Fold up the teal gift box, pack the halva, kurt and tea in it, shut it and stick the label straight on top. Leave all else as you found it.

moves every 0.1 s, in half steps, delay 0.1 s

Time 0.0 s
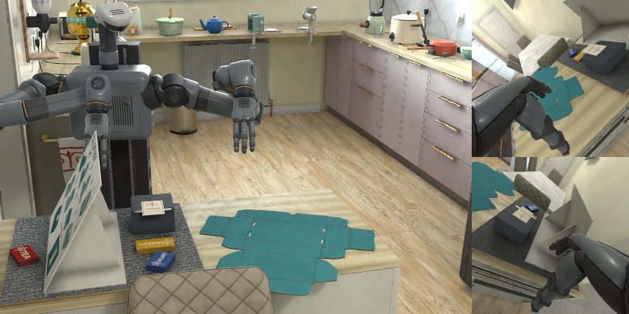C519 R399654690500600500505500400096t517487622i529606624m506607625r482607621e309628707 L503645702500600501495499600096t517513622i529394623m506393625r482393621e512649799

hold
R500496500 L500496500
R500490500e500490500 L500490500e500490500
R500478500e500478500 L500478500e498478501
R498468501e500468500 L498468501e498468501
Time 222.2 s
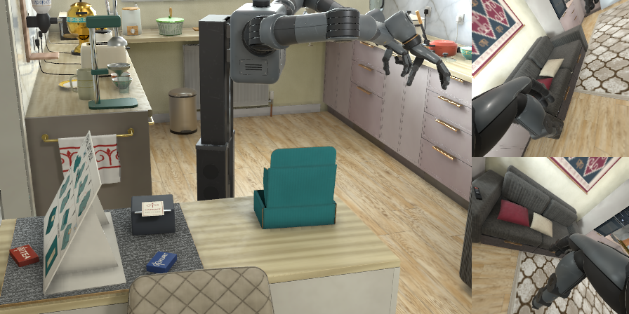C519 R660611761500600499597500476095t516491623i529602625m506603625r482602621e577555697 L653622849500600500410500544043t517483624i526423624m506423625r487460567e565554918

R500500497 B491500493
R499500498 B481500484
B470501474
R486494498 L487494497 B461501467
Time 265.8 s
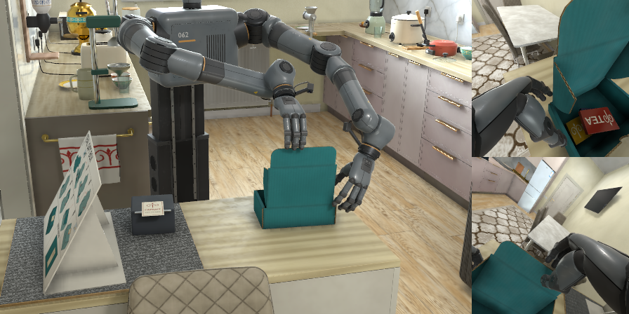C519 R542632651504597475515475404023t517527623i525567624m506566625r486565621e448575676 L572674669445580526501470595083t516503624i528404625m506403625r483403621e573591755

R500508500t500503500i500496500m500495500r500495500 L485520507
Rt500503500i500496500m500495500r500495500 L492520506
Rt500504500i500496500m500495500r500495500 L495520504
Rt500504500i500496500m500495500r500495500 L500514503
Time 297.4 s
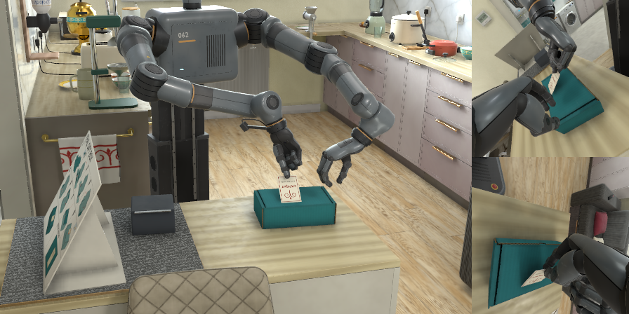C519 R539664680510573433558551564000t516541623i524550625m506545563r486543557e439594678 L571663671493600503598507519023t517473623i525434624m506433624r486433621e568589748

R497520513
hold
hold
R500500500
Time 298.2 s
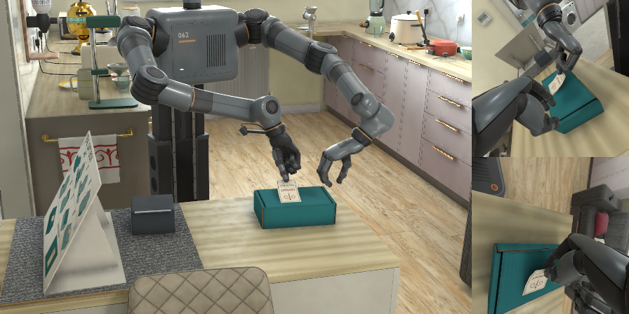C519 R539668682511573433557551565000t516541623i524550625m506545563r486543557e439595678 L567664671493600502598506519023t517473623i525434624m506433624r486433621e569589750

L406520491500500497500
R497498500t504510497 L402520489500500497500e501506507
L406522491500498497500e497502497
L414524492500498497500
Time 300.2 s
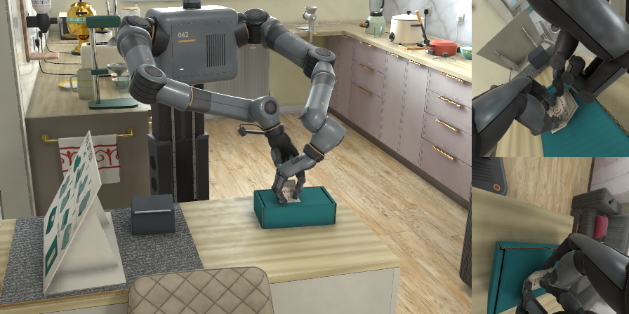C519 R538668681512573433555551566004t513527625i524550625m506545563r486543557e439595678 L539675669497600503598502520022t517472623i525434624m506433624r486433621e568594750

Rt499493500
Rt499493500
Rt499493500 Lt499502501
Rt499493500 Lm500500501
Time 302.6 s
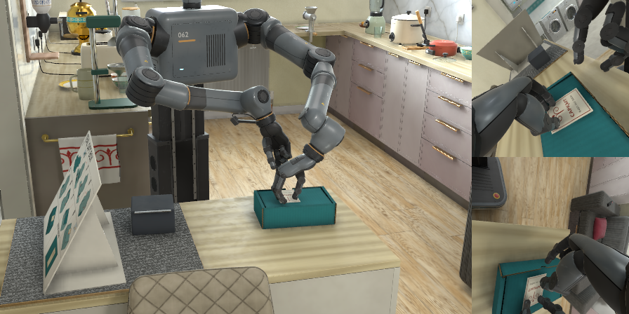C519 R527661700507573432561551561028t517515624i526577625m506544573r487540565e435597678 L539674669497600503598502520024t516475624i525434624m506434625r486433621e568594750

R444466520500532500500t501482500i502519500 L498482520t499500500
R448468511498534501500t500482500i502518500e481496495 L495492538t501498500
R446468510500534503500t500482499i501515500 L497510531
R446470510501534502500t500486498i501514498 L497522513
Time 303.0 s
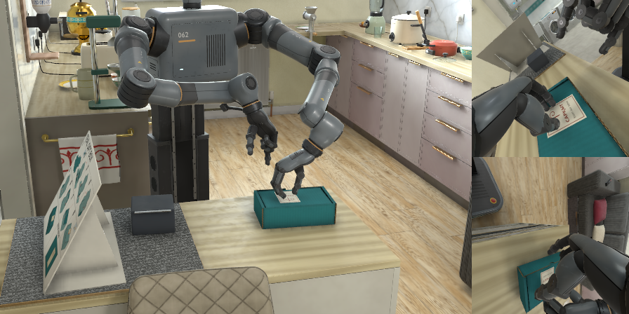C519 R516654703491573433573551546059t517495624i528597626m506544575r487540566e430597677 L538673675497600503598502520023t516474624i525434624m506434625r486433621e572593756

R448472506500534500500 L498520501
R451472503498530501500
R470484501498520501500 L499496498
L498484504m500499500
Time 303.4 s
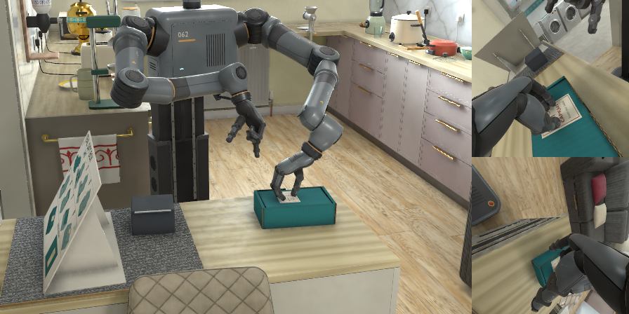C519 R506649704477573436581551529071t517488622i529605624m506544575r487540566e425597676 L537674675497600503598502520023t517473624i525434624m506434625r486433621e572594756

R501500502 L499482527e524482524
L495492548
L495508538
L496520514
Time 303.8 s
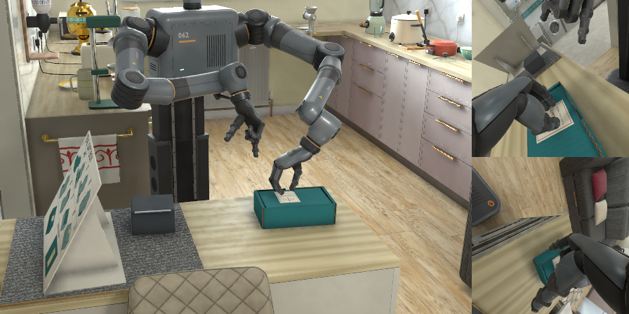C519 R506649705477573436581551529071t517487622i529605624m506544575r487540566e426598676 L537674682497600503598503520023t517473624i525434624m506433625r486433621e577592762

L498520501
L500510497
L500494497
L500482500
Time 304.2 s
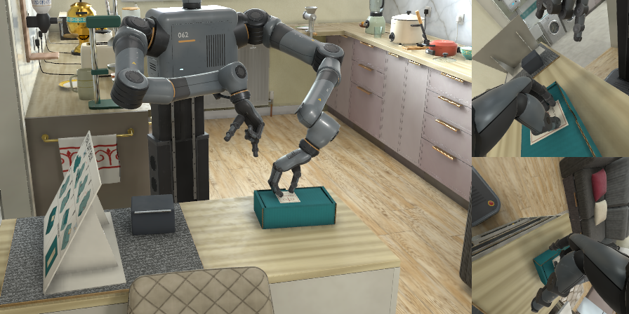C519 R506649704477573436581551529071t517487622i529605624m506544575r487540566e426598676 L537674682497600503598502520023t517473624i525434624m506433625r486433621e576593762

L500482500
L500492500
R500500500
hold
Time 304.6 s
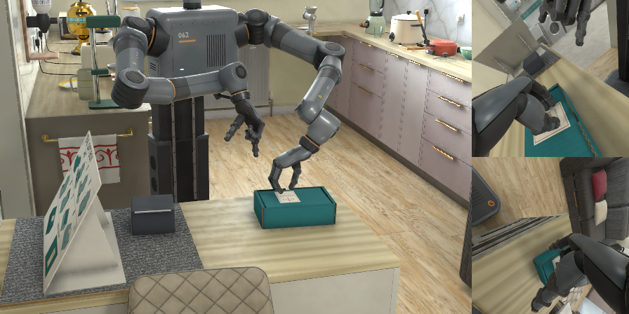C519 R506649704477573436581551529071t517487622i529605624m506544575r487540566e426598676 L537673682497600503598503520023t517473624i525434624m506433625r486433621e577592762

L500494500t500502500i500497500m500498500r500498500
L507462499t500508500i501492500m500492500r499492500
L517430496498500501500t500513500i501487500m500487500r499488500e516464510
L538428493498500504500t500517500i502483500m500483500r499483500e513466507
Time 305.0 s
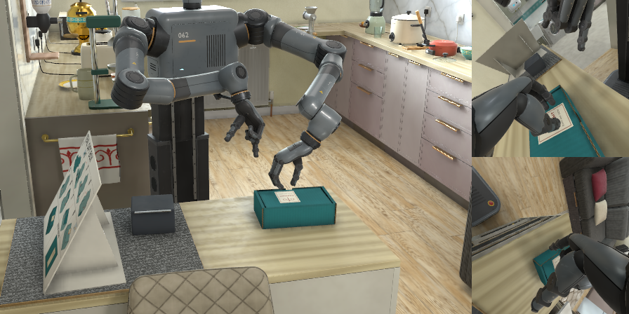C519 R506649704477573436581551529071t517487622i529605624m506544575r487540566e426598676 L540663681496600502598503520042t517482624i526424625m506424625r485424621e579588763

L561442489499500508500t500518500i502482500m500482500r499484500e508478507
L575452488499500508500t500519500i502482500m500482500r498482500
L580454484499500508500t500519499i502482500m500482500r498483500
L580456484500500510500t500517498m500484500r499486500
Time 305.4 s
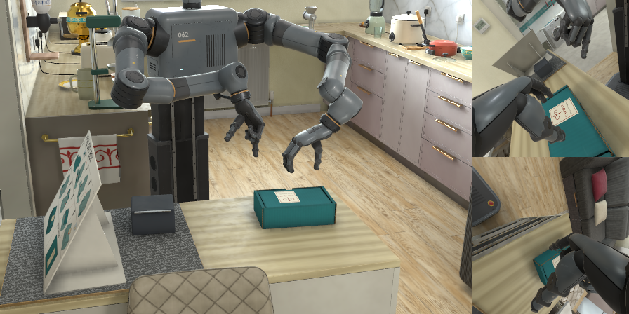C519 R506649704477573436581551529071t517487622i529605624m506544575r487540566e426598676 L554653678490600501598509520083t517503624i528403625m506404625r483404621e580584764

L571460486499500508500i501493499
L542476492498500504500i500496499r499493500
hold
L500500500
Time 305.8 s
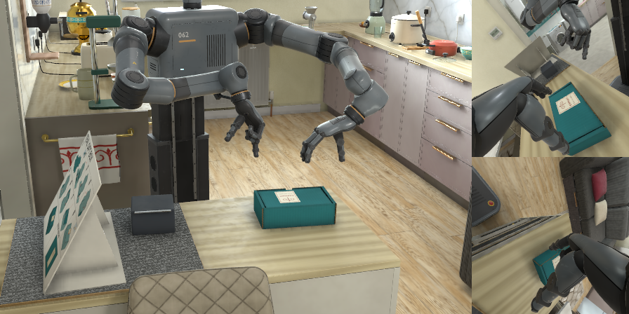C519 R506649704477573436581551529071t517487622i529605624m506544575r487540566e426598676 L564647676486599500597514520096t517513622i529396624m506394625r482393621e579583761

hold
hold
hold
hold
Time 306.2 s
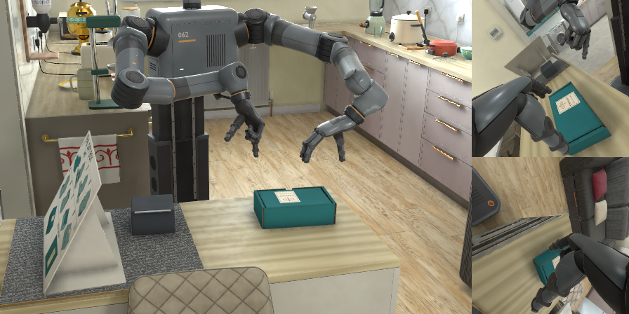C519 R506649704477573436581551529071t517487622i529605624m506544575r487540566e426598676 L564647676486599500597514520096t517513622i529395624m506394625r482393621e579583761

hold
hold
hold
hold
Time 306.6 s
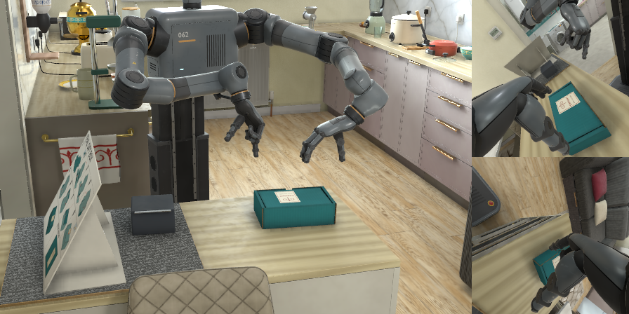C519 R506649704477573436581551529071t517487622i529605624m506544575r487540566e426598676 L564647676486599500597513520096t517513622i529395624m506394625r482393621e579583761

hold
hold
hold
hold
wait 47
done
